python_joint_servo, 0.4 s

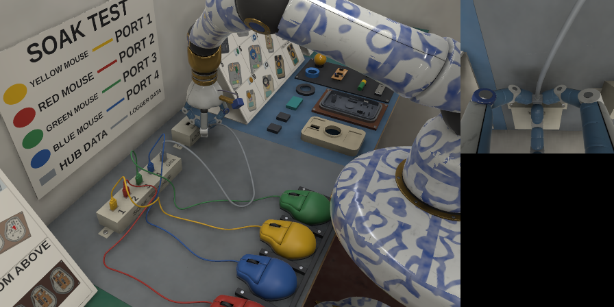R joints -19 65 -45 84 -125 -51 77, 601 -91 38, 5 -2 -100, 51 86 1, 12, tips 0 -15 131, 13 7 131, -11 6 131. Torso joints 586. Base. Camera 131 616 675, 37 -66 -65, -87 -49 0
arm.servo_j([-0.328, 1.139, -0.790, 1.472, -2.184, -0.883, 1.341])
arm.gripper.move(0.012)
arm.move_thumb(0.000, -0.015, 0.131)
arm.move_index(0.013, 0.007, 0.131)
arm.move_middle(-0.011, 0.006, 0.131)
torso.move(0.586)
base.move(0.000, 0.000, 0.000)

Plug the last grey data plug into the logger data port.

arm.servo_j([-0.320, 1.151, -0.789, 1.448, -2.185, -0.891, 1.348])
arm.gripper.move(0.000)
arm.move_thumb(0.000, -0.012, 0.130)
arm.move_index(0.008, 0.003, 0.128)
arm.move_middle(-0.006, 0.003, 0.126)
